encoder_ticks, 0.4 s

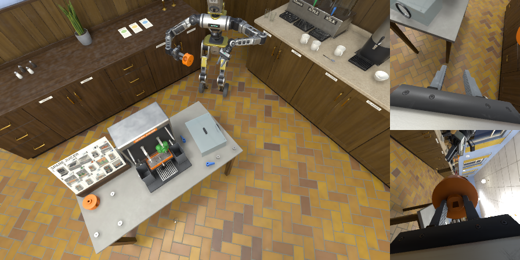R joints 21 59 -22 99 147 -50 -172, 476 -203 299, 36 93 0, 0 0 100, 37. L joints 90 58 -84 122 72 -61 34, 477 142 286, 53 -36 -77, -56 -83 0, 40. Torso joints 405. Base. Camera 1892 357 1574, -46 -17 -87, -26 96 -6
2287,2724,1797,3175,3722,1479,90,37,3067,2712,1094,3437,2862,1356,2436,40,405,0,0,2048

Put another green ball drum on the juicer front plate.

2286,2723,1800,3173,3724,1475,87,0,3067,2710,1095,3434,2863,1355,2435,40,406,54,-3,1999
